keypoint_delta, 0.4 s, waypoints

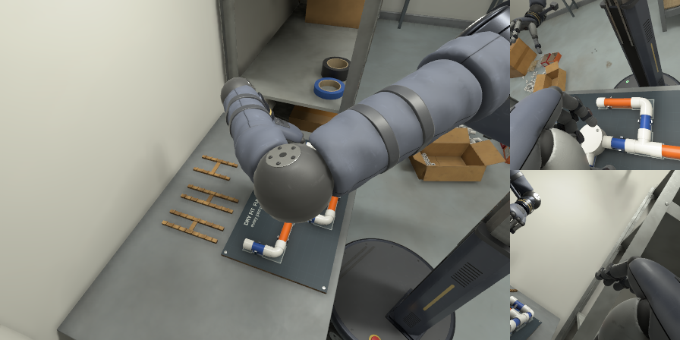R 466 548 735, -86 50 11, -50 -86 6, 96, tips 15 -12 123, 21 106 124, 4 106 125, -13 107 122, -28 104 102. L 72 530 504, 3 99 -13, -98 0 -22, 33, tips 15 -14 124, 15 -80 125, 6 -44 74, -10 -40 66, -21 -39 60. Camera 700, -1 73 68, 100 1 0

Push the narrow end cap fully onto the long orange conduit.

R500500500t500500500i500500500m500500500r500500500l500500500 L402468441511503507486503541t500500500i500500500m500500500r500500500l500499500
